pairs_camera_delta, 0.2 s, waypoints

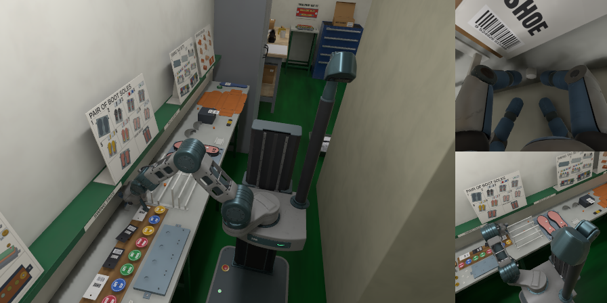R -469 221 1350, -49 37 79, -86 -34 -37, 45, tips 0 -32 158, 32 0 158, 0 32 157, -32 0 157. Base. Camera 1855, 5 -82 -56

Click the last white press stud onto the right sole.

position x=+0 y=+3 z=+2 grip=+1 thumb thumb_x=+0 thumb_y=+0 thumb_z=+0 index index_x=+0 index_y=+0 index_z=+0 middle middle_x=+0 middle_y=+0 middle_z=+0 ring ring_x=+0 ring_y=+0 ring_z=+0 | base forward=+0 left=+0 turn_left=+0.0
